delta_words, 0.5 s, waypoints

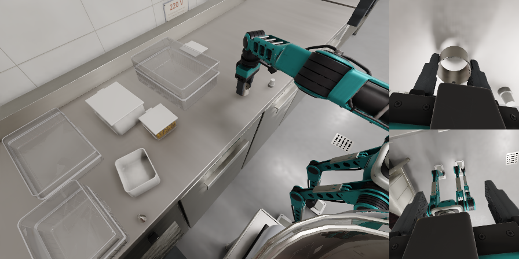R 496 286 620, 0 100 0, 69 0 72, 94. L 184 556 603, 0 100 0, 69 0 73, 47. Camera 589, -4 81 58, 100 4 0

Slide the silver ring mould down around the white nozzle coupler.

R right 0 L right 72 up 46 away 25 close 9
